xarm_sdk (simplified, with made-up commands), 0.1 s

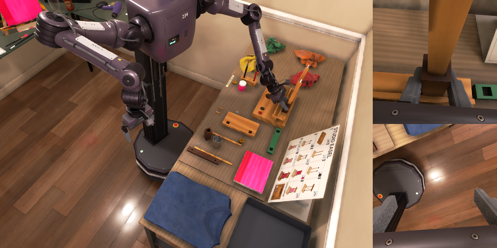R 321 -401 1147, 0 0 -100, 0 -100 0, 110. L 623 416 904, 74 20 -64, 25 -97 -1, 31. Base. Camera 865 -723 2000, -41 45 -80, 71 70 3
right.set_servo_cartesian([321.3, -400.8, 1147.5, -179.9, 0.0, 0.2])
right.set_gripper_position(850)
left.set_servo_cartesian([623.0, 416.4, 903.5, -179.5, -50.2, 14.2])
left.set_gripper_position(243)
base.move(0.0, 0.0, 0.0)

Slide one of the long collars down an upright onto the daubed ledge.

right.set_servo_cartesian([321.6, -400.6, 1147.4, -179.9, 0.0, 0.2])
left.set_servo_cartesian([622.6, 416.5, 902.7, -179.6, -50.0, 14.2])
left.set_gripper_position(390)
